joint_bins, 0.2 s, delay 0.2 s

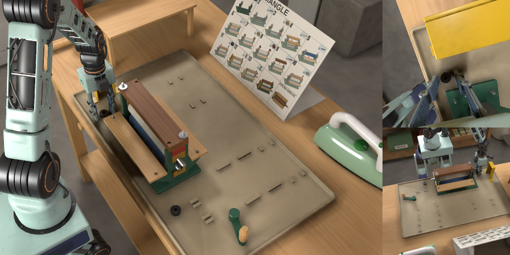R joints -46 29 0 116 -1 35 -43, 332 311 34, 0 0 -100, 100 -1 0, 45. Torso joints 369. Base. Camera -9 -695 1112, 37 55 -75, 83 -56 0

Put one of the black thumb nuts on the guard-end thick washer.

128 128 128 128 128 128 128 10 128 128 128 128
